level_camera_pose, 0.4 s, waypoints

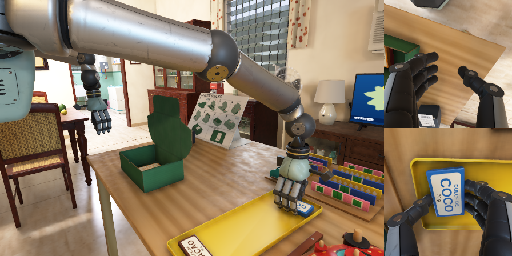R 290 390 588, 0 100 -1, -77 0 -63, 51, tips 0 -34 145, 23 34 147, 0 34 147, -23 35 146. L -425 242 973, 7 100 -5, -74 9 66, 34, tips 0 26 145, 23 -25 147, 0 -25 147, -23 -25 147. Base. Camera 411, -1 25 97, 100 4 0
R572597397500600499423500437051t500500500i500500500m500500500r500500500 L394560493507600495426509566034t500500500i500500500m500500500r500500500 B500500500

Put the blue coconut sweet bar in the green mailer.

R573595397500600500423500437034t500525493i500486497m500486497r500485498 L394560493507600494426509566033t500499500i500501500m500501500r500501500 B500501500
